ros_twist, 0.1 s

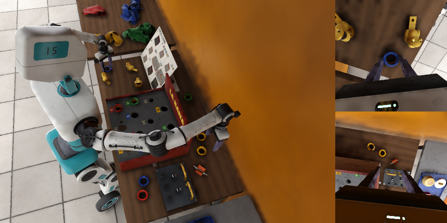R 519 -534 322, 0 0 -100, -35 -94 0, 80. L 449 457 28, 0 0 -100, -98 -17 0, 57. Base. Camera -45 -801 1400, 38 41 -83, 79 -61 6

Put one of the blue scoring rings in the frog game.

right_twist: {linear: {x: 0.000, y: 0.000, z: 0.000}, angular: {x: 0.00, y: 0.00, z: 0.00}}
right_gripper: {position: 0.080}
left_twist: {linear: {x: -0.004, y: -0.022, z: 0.140}, angular: {x: 0.00, y: 0.00, z: 0.00}}
left_gripper: {position: 0.047}
cmd_vel: {linear: {x: 0.000, y: 0.000}, angular: {z: 0.00}}
